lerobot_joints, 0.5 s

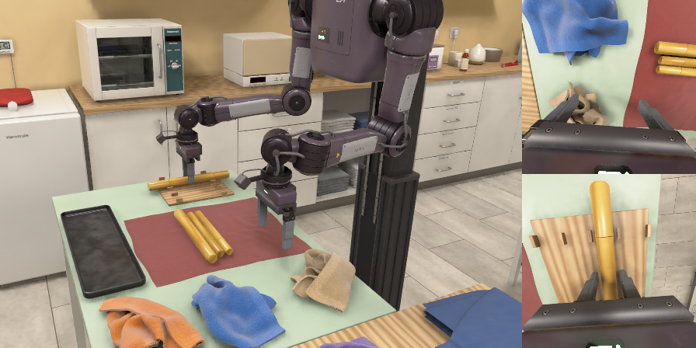R joints -1 2 26 84 -24 -84 -2, 415 -373 835, 0 0 -100, 0 -100 0, 39. L joints -4 -9 14 103 -47 -100 31, 409 223 922, 0 0 -100, 0 -100 0, 110. Torso joints 901. Base. Camera 905 1125 1482, -42 -83 -38, -90 45 2
{"right_j1.pos": -0.5, "right_j2.pos": 2.5, "right_j3.pos": 25.6, "right_j4.pos": 83.6, "right_j5.pos": -23.5, "right_j6.pos": -83.6, "right_j7.pos": -2.1, "right_grip.pos": 35, "left_j1.pos": -4.2, "left_j2.pos": -8.6, "left_j3.pos": 14.4, "left_j4.pos": 103.2, "left_j5.pos": -46.5, "left_j6.pos": -100.0, "left_j7.pos": 31.0, "left_grip.pos": 100, "t1.pos": 901.0, "forward.pos": 0.0, "left.pos": 0.0, "turn_left.pos": 0.0}

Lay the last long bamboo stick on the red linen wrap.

{"right_j1.pos": -0.5, "right_j2.pos": 2.4, "right_j3.pos": 25.3, "right_j4.pos": 83.6, "right_j5.pos": -23.4, "right_j6.pos": -83.7, "right_j7.pos": -1.9, "right_grip.pos": 32, "left_j1.pos": -4.1, "left_j2.pos": -8.6, "left_j3.pos": 14.4, "left_j4.pos": 103.2, "left_j5.pos": -46.5, "left_j6.pos": -100.0, "left_j7.pos": 30.9, "left_grip.pos": 100, "t1.pos": 901.0, "forward.pos": 0.0, "left.pos": 0.0, "turn_left.pos": 0.0}
